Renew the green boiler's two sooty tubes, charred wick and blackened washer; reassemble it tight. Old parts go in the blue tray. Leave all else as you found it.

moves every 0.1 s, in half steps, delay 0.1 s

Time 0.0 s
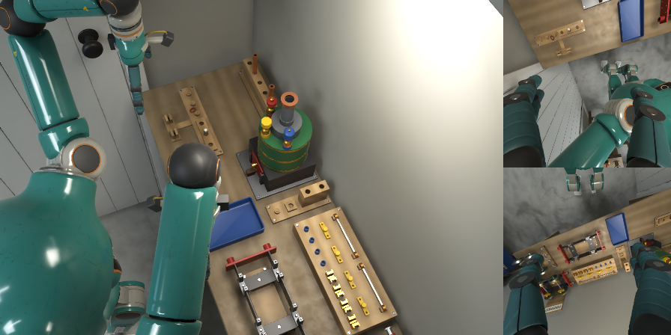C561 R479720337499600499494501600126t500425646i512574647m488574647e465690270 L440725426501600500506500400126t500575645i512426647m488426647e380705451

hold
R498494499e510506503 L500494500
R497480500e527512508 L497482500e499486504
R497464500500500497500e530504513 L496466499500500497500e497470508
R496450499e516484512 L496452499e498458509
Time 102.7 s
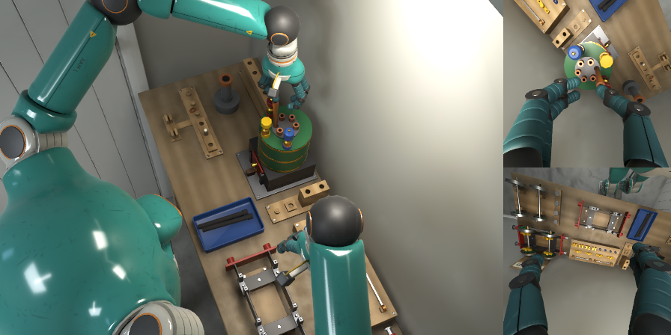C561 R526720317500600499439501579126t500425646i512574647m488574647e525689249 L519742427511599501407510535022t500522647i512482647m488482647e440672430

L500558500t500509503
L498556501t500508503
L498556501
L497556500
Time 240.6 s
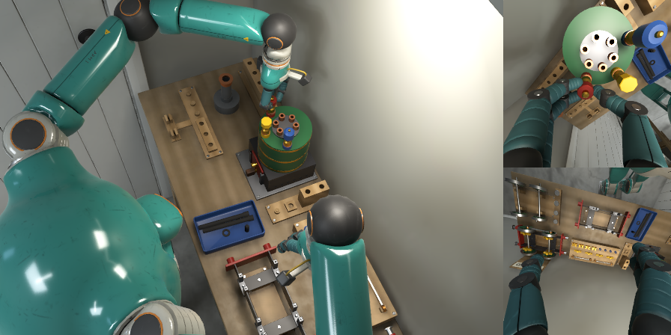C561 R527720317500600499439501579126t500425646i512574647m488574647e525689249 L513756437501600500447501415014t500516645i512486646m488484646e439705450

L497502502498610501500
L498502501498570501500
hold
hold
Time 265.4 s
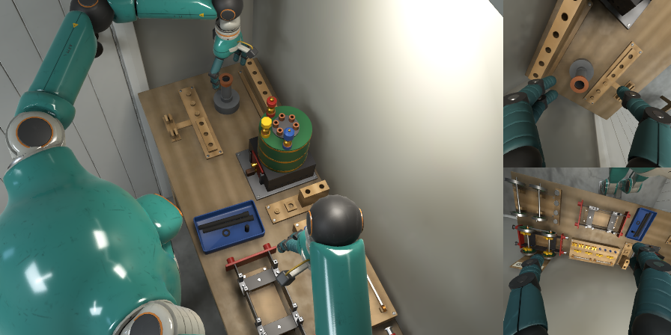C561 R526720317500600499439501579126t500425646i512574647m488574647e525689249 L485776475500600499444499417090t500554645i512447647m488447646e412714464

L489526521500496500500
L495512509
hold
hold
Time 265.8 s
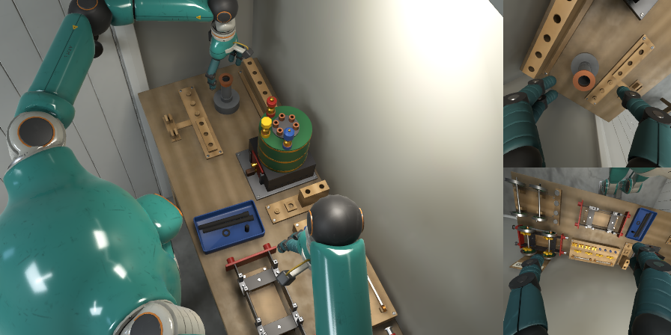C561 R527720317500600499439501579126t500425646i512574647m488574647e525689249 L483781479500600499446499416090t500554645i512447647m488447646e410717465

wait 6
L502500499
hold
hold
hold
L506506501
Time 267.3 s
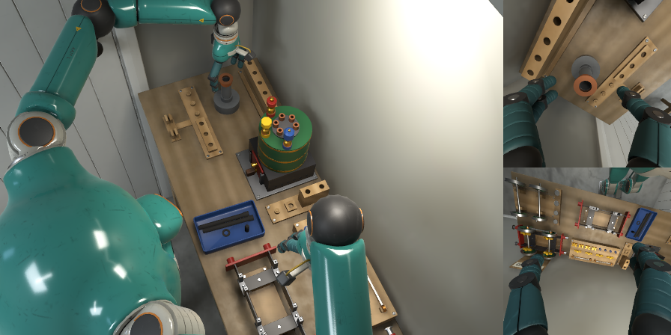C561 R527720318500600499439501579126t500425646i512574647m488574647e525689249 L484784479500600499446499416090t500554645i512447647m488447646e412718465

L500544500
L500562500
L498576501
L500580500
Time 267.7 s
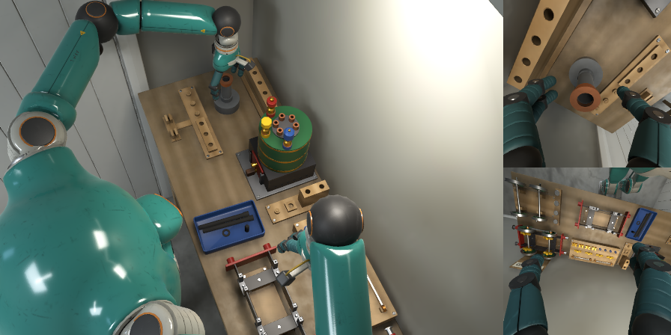C561 R527720317500600499439501579126t500425646i512574647m488574647e525689249 L484795479500600499447499415090t500554645i512447647m488447646e412723465

L500574500
L499558498
L499540498
L500522500
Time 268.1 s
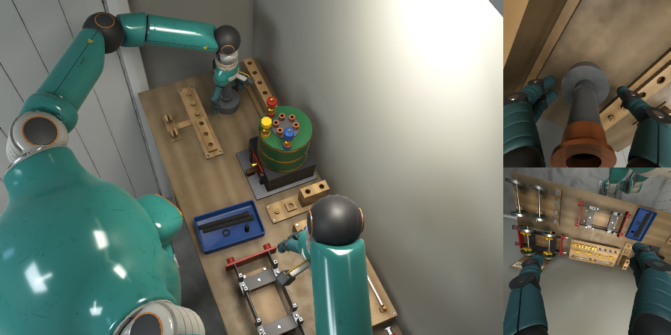C561 R527720318500600499439501579126t500425646i512574647m488574647e525689249 L484808479500600499447499415090t500554645i512447647m488447646e414731464

hold
hold
Lt500493500i500504500m500505500
Li500505500m500506500
Lm500506500
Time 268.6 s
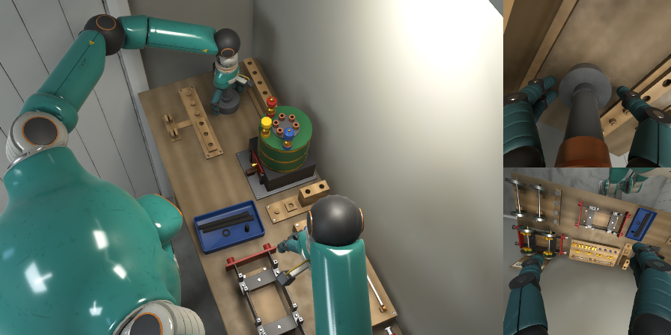C561 R527720317500600499439501579126t500425646i512574647m488574647e525689249 L484811479500600499447499415089t500554645i512447647m488447646e414732464

Lt500499500i500505500m500506500
Li500505500m500506500
Lt500499500i500505500m500501500
Lt500497500i500505500
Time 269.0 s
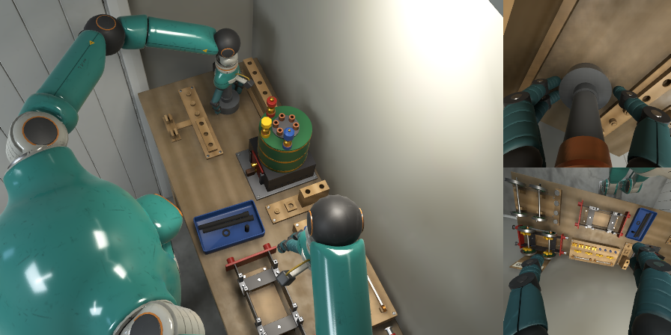C561 R527720317500600499439501579126t500425646i512574647m488574647e525689249 L484811479500600499447499415076t500548646i512455647m488455646e414732464

Li500505500
Lt500496500i500500499
Li500499500
Lt500495500i500504500m500505500
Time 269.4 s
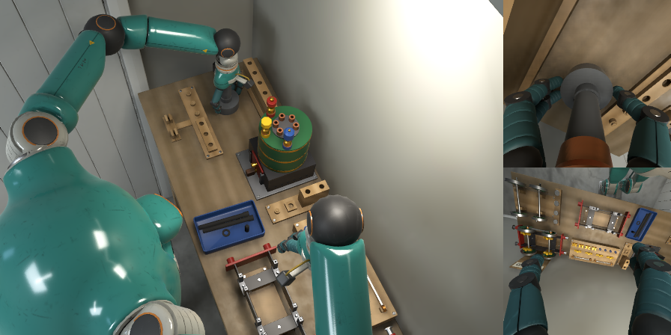C561 R527720317500600499439501579126t500425646i512574647m488574647e525689249 L484811479500600499447499415072t500545645i512456646m488455646e414732464

Lt500485498i500514499m500513499
Lt500475496i500523497m500521498
Lt500473494i500523496m500522497
Lt500470494i500525496m500524497
Li500524496
hold
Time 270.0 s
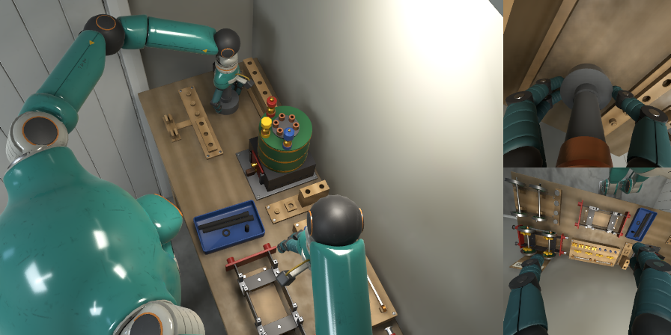C561 R527720317500600499439501579126t500425646i512574647m488574647e525689249 L484811479500600499447500415067t500543645i512459646m488458646e414732464

hold
L500474500
L500444500
L508412497
L510394490
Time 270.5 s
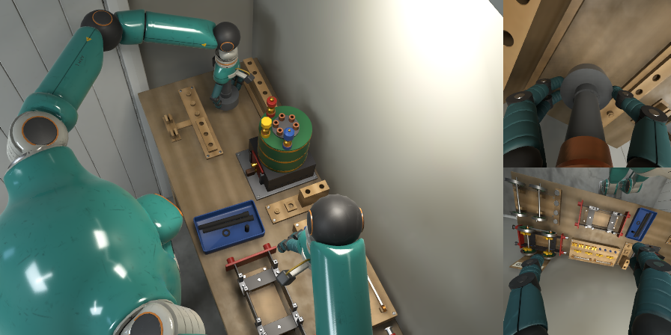C561 R527720318500600499439501579126t500425646i512574647m488574647e525689249 L484805479500600499447499415067t500543645i512459647m488458646e413729464

L519386475e506442498
L524390466e514444495
L529392460e520450490
L529392460
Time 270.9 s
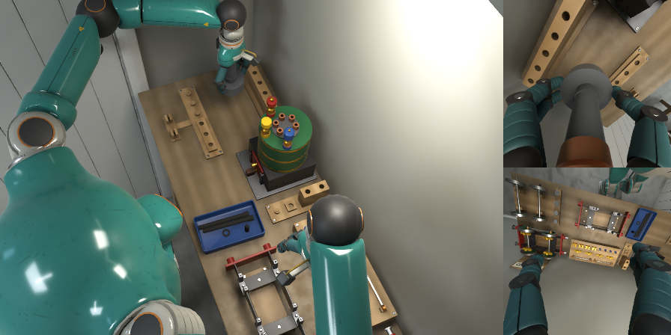C561 R527720318500600499439501579126t500425646i512574647m488574647e525689249 L488782474500600499446500416067t500543645i512459647m488458646e414718464

L530390457
L530396457
L535398453
L542406443
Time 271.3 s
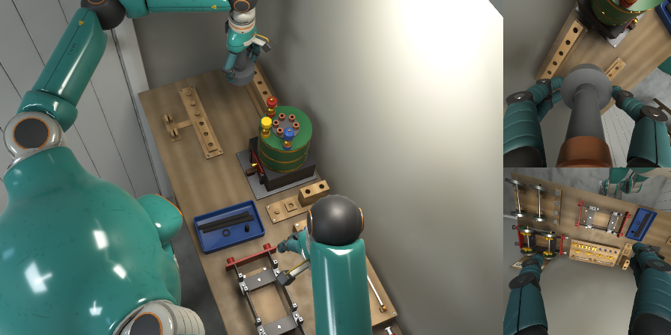C561 R527720318500600499439501579126t500425646i512574647m488574647e525689249 L495755463500600499446500416067t500543645i512459647m488458646e420708461

L552430430
L563454418
L568478412
L568492412
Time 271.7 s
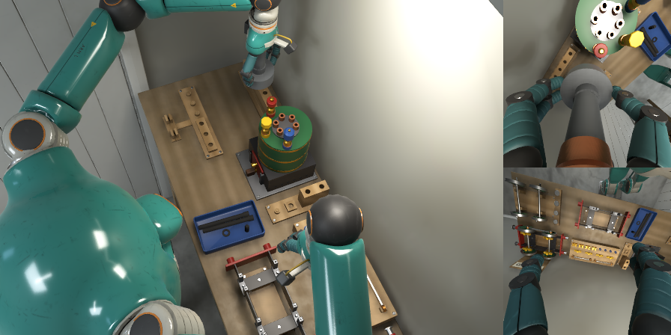C561 R527720318500600499439501579126t500425646i512574647m488574647e525689249 L507742447500600499446499416067t500543645i512459647m488458646e432701453

L561500422e559490452
L550502436
L536510452
L526522465502500499500
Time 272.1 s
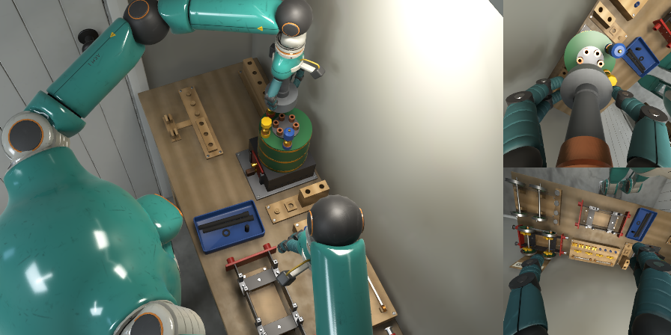C561 R527720317500600499439501579126t500425646i512574647m488574647e525689249 L519742431499600499446499416067t500543645i512459647m488458646e446699443

L515540481
L505550494
L500548500
L498538501
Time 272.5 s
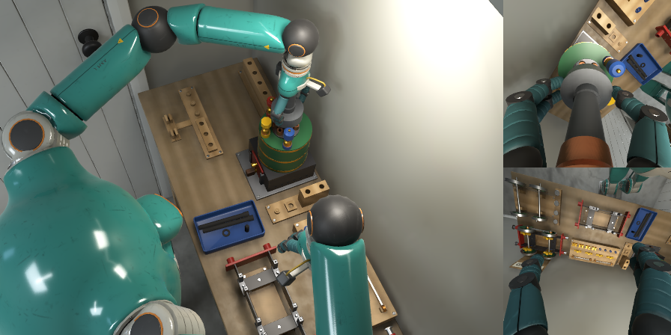C561 R527720317500600499439501579126t500425646i512574647m488574647e525689249 L522751428500600500446500416067t500543645i512459647m488458646e450703441

L500520500
L499506498
hold
hold
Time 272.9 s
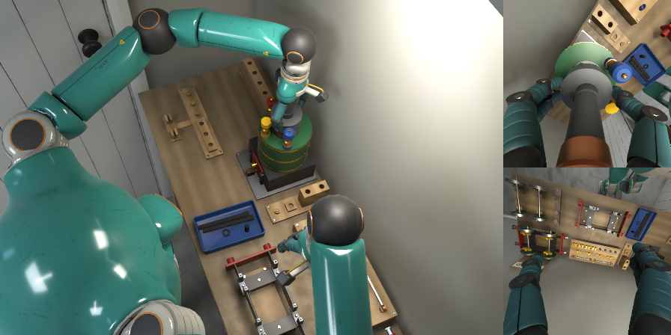C561 R527720317500600499439501579126t500425646i512574647m488574647e525689249 L522755427500600500446500416067t500543645i512459647m488458646e449705442

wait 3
L503504500
L504512499
L503522500
L500528500
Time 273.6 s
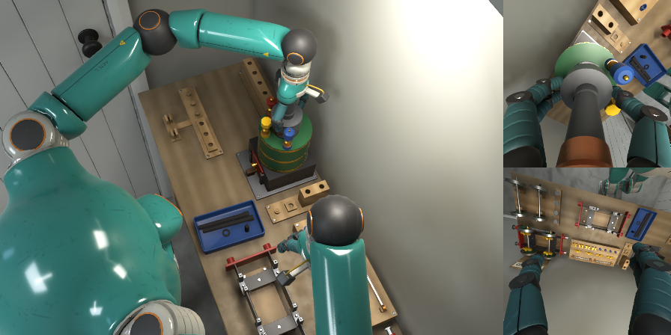C561 R527720317500600499439501579126t500425646i512574647m488574647e525689249 L522757427500600500446500416067t500543645i512459647m488458646e450706442

L499528498
L499524498
L500514500
hold
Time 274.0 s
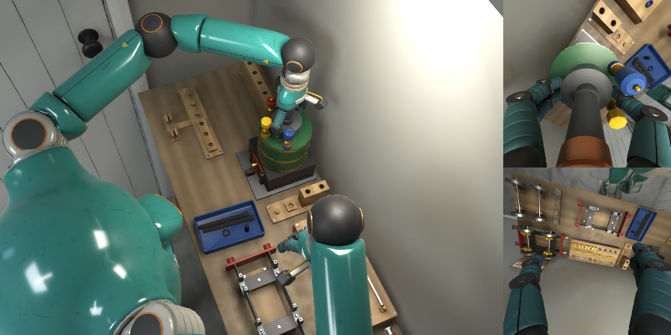C561 R527720318500600499439501579126t500425646i512574647m488574647e525689249 L522763427500600500446500416067t500543645i512459647m488458646e450709443

L500500500
hold
hold
L500502500t500485498i500512499m500512499
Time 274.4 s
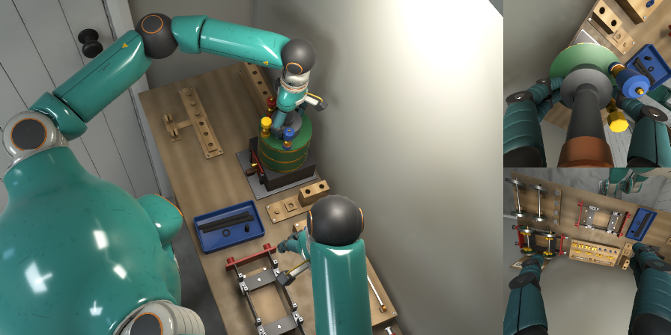C561 R527720317500600499439501579126t500425646i512574647m488574647e525689249 L522763427500600500446500416067t500543645i512459647m488458646e450709443

Lt500499500i500500501m500500501
Lt500501500i500499500m500499500
Lt500502500i500498500m500498500
Lt500503500i500497500m500497500
Lt500508500i500492500m500492500
Lt500509500i500490500m500492500
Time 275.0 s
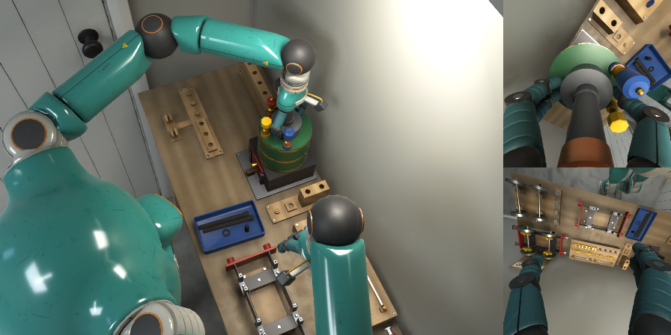C561 R527720317500600499439501579126t500425646i512574647m488574647e525689249 L522764427500600500446500416075t500547645i512455647m488454647e450710443

hold
Lt500503500i500497500
hold
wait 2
L500488500
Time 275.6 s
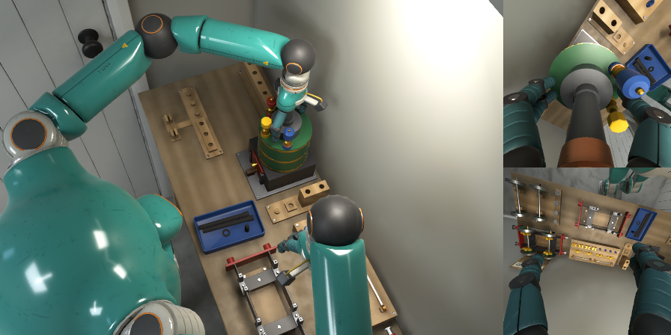C561 R527720317500600499439501579126t500425646i512574647m488574647e525689249 L522764427500600500446500416090t500554645i512447647m488447647e450710443

L500462500
L500438500
L498424501
L498418501
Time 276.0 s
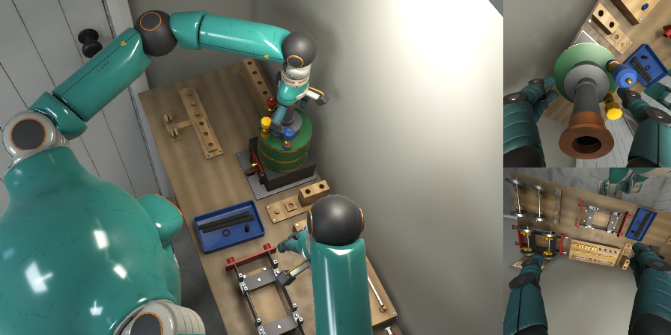C561 R527720318500600499439501579126t500425646i512574647m488574647e525689249 L522756428500600500446500416090t500554645i512447647m488447647e450706442

L500416500
L497426500
L492436499
L476452496
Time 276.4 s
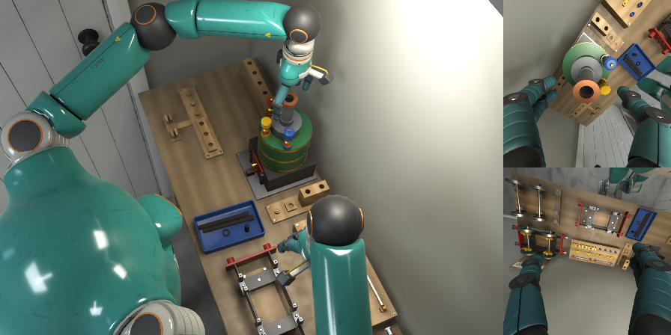C561 R527720317500600499439501579126t500425646i512574647m488574647e525689249 L522739428500600500446500416090t500554645i512447647m488447647e450698439

L454468493
L431480490
L409486484
L404488483e421486548
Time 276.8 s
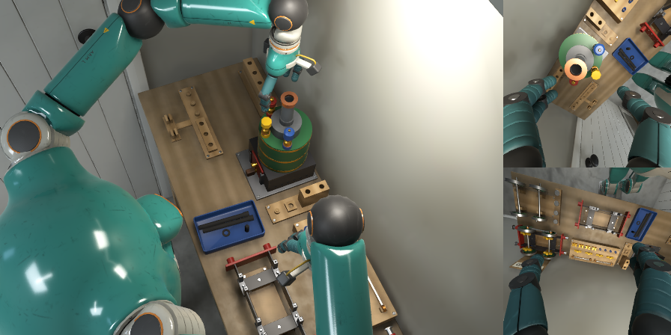C561 R527720317500600499439501579126t500425646i512574647m488574647e525689249 L512731426500600500446500416090t500554645i512447647m488447647e443693443

L411490486e428486538
L429492487
L449494489
L471496495
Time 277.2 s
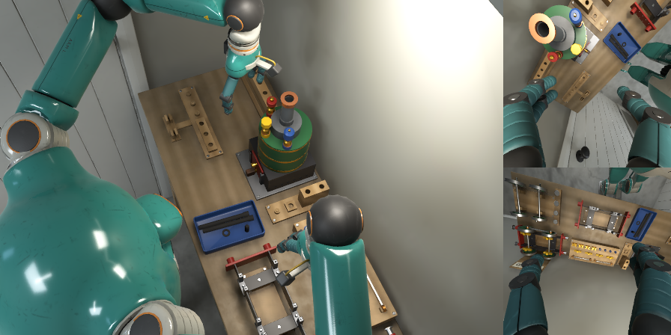C561 R526720317500600499439501579126t500425646i512574647m488574647e525689249 L494729423500600501446501416090t500554645i512447647m488447647e428691452

L489500499498500501500
L497500500
hold
hold
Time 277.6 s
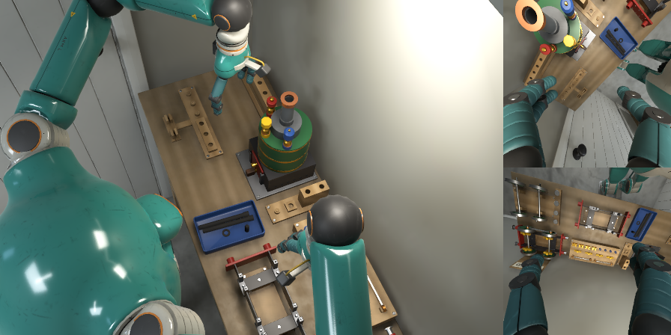C561 R527720317500600499439501579126t500425646i512574647m488574647e525689249 L489728422500600500446500416090t500554645i512447647m488447647e425691453

hold
hold
hold
hold
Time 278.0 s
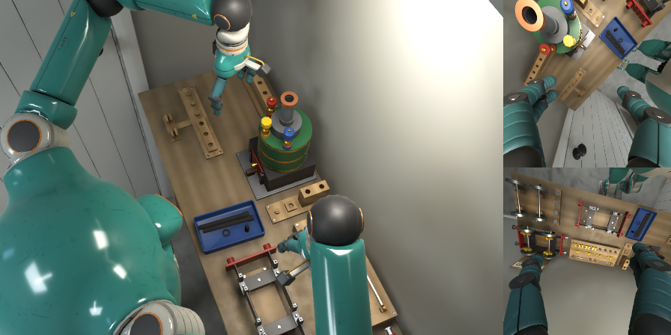C561 R527720317500600499439501579126t500425646i512574647m488574647e525689249 L489728422500600500446500416090t500554645i512447647m488447647e425690453

hold
hold
